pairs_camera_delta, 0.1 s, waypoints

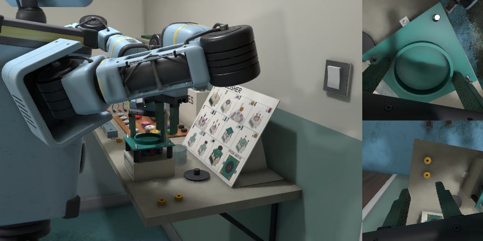R -38 18 1044, -1 96 27, -69 -20 69, 42. L -109 51 1304, -1 96 27, -91 -12 39, 102. Base. Camera 529, 1 -96 -27

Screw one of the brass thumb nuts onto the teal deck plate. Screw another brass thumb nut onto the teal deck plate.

R: position x=+6 y=+25 z=+15 rotation rx=+0.2 ry=+2.8 rz=+1.1 | L: position x=+0 y=-13 z=-3 rotation rx=+0.2 ry=+0.2 rz=-0.2 | base forward=+0 left=+0 turn_left=+0.0
